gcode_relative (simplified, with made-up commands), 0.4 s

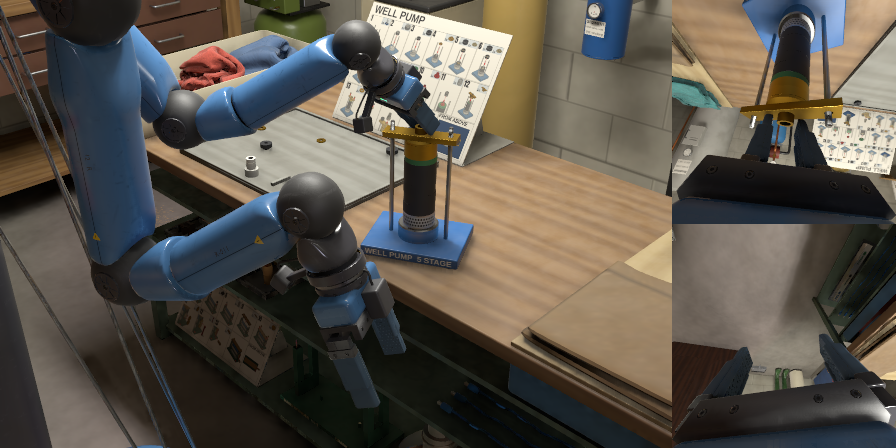R 293 -495 155, 24 -27 -93, 75 66 0, 94. L 637 -52 246, 65 14 -74, -21 98 0, 32. Base. Camera -105 -1170 794, 40 78 -49, 89 -46 -2

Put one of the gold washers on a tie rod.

T2 G91 G1 X-29.4 Y6.5 Z24.5 A-0.3 B0.9 C1.0 S31.7
